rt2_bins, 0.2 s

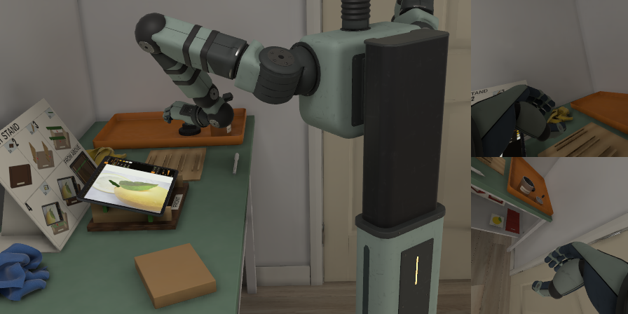R 433 -373 156, 0 0 -100, 98 18 0, 38, tips 12 14 104, 17 65 106, 3 64 105, -11 65 102. L 512 249 184, 78 -16 -61, -53 -69 -50, 33, tips 13 -16 104, 18 -61 105, 3 -62 105, -11 -62 102. Base. Camera -950 917 688, 80 -47 -37, -52 -85 -6

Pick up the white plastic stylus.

0 128 128 128 128 128 128 134 128 128 128 128 128 128 128 128 128 128 128 128 128 128 128 128 128 128 152 128 128 128 128 128 128 128 128 128 128 128 128 126 129 147
